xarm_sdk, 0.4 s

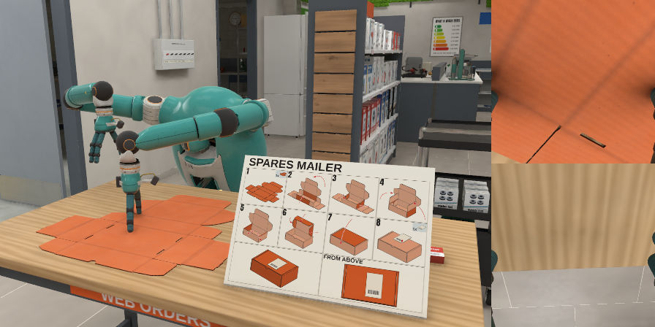R 395 -236 142, 2 2 -100, 100 0 2, 126, tips 0 -75 146, 12 74 147, -12 74 147. L 630 46 16, 1 -1 -100, 85 53 0, 126, tips 0 76 145, 12 -75 146, -12 -74 147. Base. Camera 1681 893 501, -89 -40 -24, -40 91 -1
right.set_servo_cartesian([394.7, -236.4, 141.9, 178.7, -1.1, 90.3])
right.set_gripper_position(850)
right.move_thumb(0.0, -75.0, 145.5)
right.move_index(11.5, 73.7, 146.7)
right.move_middle(-11.5, 73.7, 146.7)
left.set_servo_cartesian([629.6, 45.9, 16.1, -179.9, 0.8, 121.8])
left.set_gripper_position(850)
left.move_thumb(0.0, 76.4, 145.2)
left.move_index(11.5, -75.0, 146.4)
left.move_middle(-11.5, -74.0, 146.5)
base.move(0.0, 0.0, 0.0)

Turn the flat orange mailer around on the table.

right.set_servo_cartesian([395.4, -236.5, 141.7, 178.7, -1.1, 90.3])
right.move_thumb(0.0, -74.9, 145.6)
right.move_index(11.5, 73.6, 146.8)
right.move_middle(-11.5, 73.6, 146.8)
left.set_servo_cartesian([623.5, 37.1, 8.3, -179.9, 0.3, 105.0])
left.set_gripper_position(784)
left.move_thumb(0.0, 71.1, 146.6)
left.move_index(11.5, -72.7, 147.3)
left.move_middle(-11.5, -74.0, 146.6)
base.move(0.0, 0.1, 0.0)
